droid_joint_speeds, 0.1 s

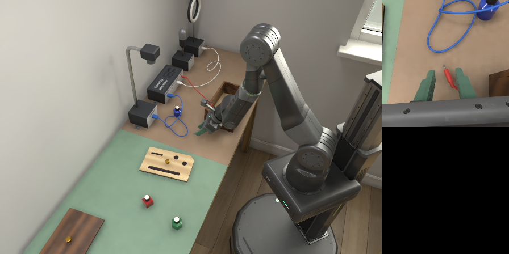R joints 52 45 117 -23 -18 -168, 332 -400 36, 44 -37 -82, -64 -77 0, 34. Torso joints 450. Base. Camera 756 493 1133, -26 -62 -74, -92 39 0

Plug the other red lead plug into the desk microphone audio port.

[-0.02, 0.12, -0.03, 0.14, -0.08, -0.12, 0.69, 0.000, 0.000, 0.000, 0.00]
